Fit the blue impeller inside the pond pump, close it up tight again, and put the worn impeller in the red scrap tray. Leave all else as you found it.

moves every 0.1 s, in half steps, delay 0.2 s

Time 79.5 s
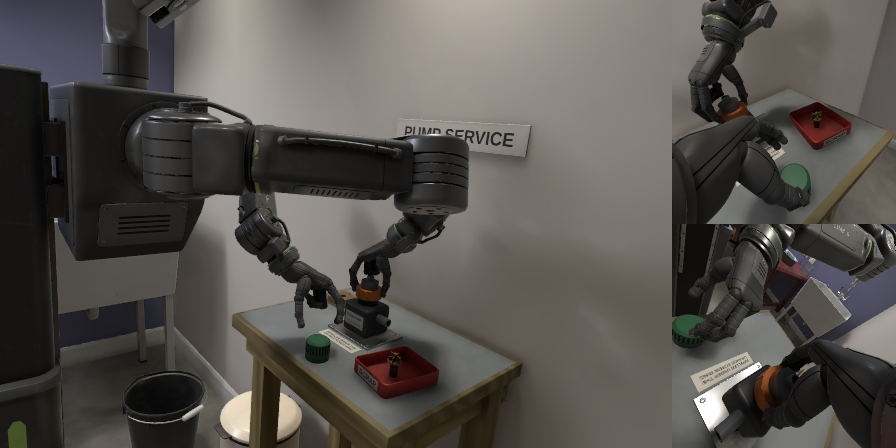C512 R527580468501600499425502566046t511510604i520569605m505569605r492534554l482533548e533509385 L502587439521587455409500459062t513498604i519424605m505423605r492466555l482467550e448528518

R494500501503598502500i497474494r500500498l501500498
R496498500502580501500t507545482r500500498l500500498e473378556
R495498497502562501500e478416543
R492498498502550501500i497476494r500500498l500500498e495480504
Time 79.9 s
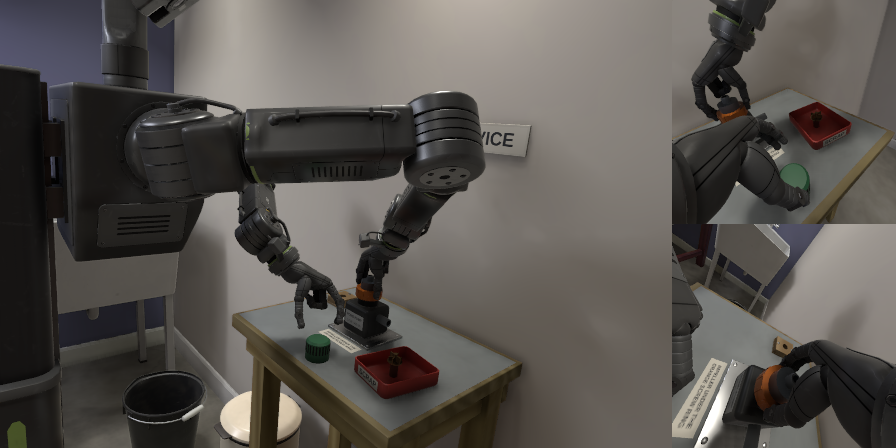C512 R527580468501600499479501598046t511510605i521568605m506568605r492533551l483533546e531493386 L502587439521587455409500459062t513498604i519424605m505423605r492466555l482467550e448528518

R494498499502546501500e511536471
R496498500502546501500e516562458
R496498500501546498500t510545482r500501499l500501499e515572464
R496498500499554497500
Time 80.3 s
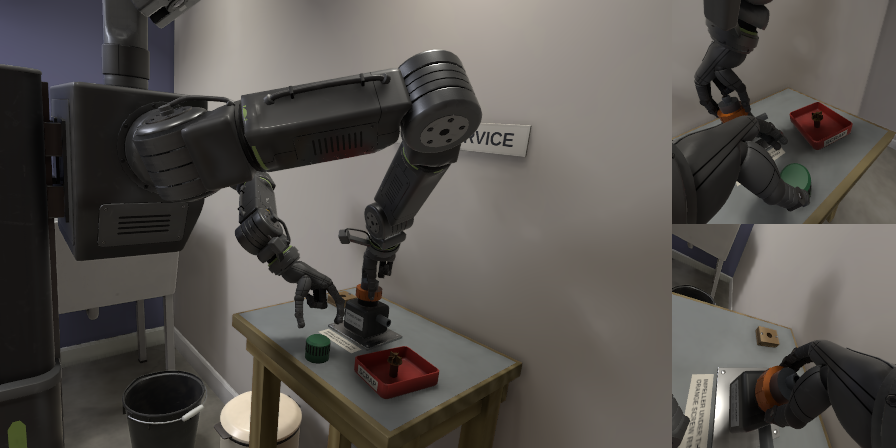C512 R526580468500600500509500600046t509510604i520568605m506569605r492533549l482533544e531493384 L502587439520587455409500459062t513498604i519424605m505423605r492466555l482467550e449528518

R496498500499582497500
R496498500501612498500t510545482i497475494r499501499l500501499
R497498501501634498500e504544566
R496498500501644498500e494506609
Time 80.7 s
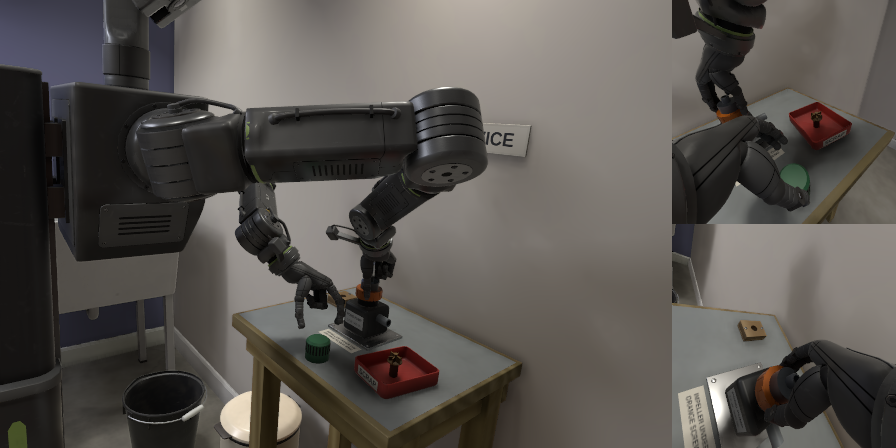C512 R526580468500600499543501590046t510511604i520569605m506569605r492534548l482534543e532503382 L502587439520587455409500459062t513498604i519424605m505423605r492466555l482467550e449528518

R494498501501646498500e480466640
R494498501499646497500e459434663
R494498501498646496500r500501499e438416666
R496496502498632496500e429422647
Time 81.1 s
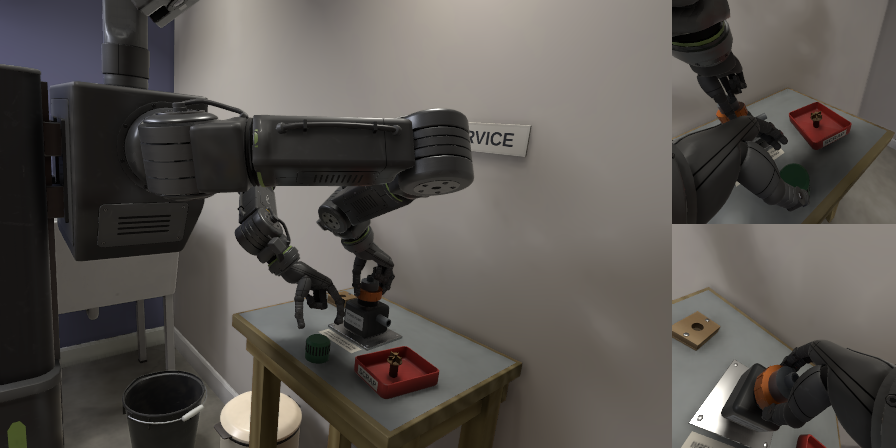C512 R526580468499600500595501532046t513510604i520569605m506569605r491535547l482535543e530501401 L502587439520587455409500459062t513498604i519424605m505423605r492466555l482467550e448528518

R496496502499592494500
hold
R497496501
R497496501498506499500
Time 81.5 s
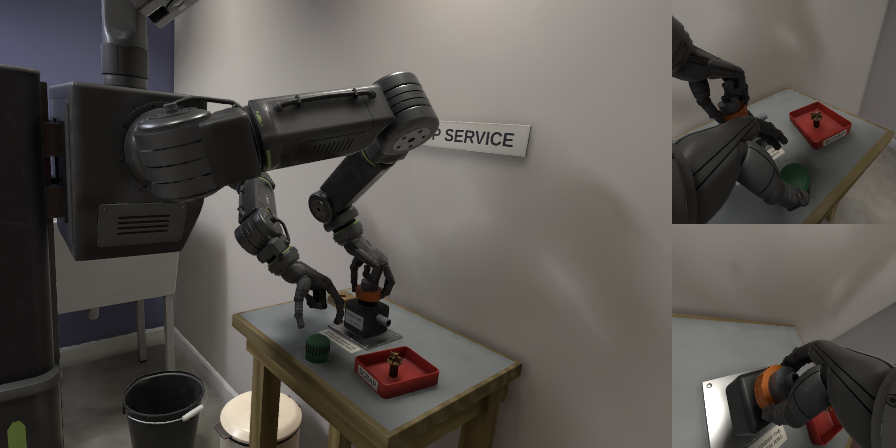C512 R526580468500600500594500467046t513511604i520569605m505569605r491536547l482535543e522491419 L502587439521587455409500459062t513498604i519424605m505423605r492466555l482467550e449529518

hold
hold
R497496501498496499500t506542485i498477495m499479493e493490507
R497496501500492500500t502520497i499489499m499490498e490484508
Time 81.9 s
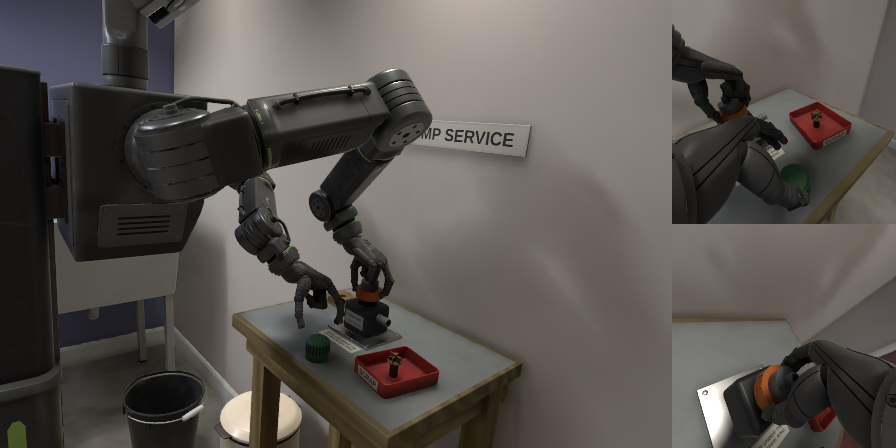C512 R526580468501600500593499463046t513510604i520569605m505569605r491536547l482535543e521491420 L502587439521587455409500459062t513498604i519424605m505423605r492466555l482467550e449528518

R497496501498490499500t500499500i500501500m501500500
R497496501498488499500m501501500
R497496501498488499500t500499500i500501500m501501500
R497498501500480500500t500499500i500501500m500502500
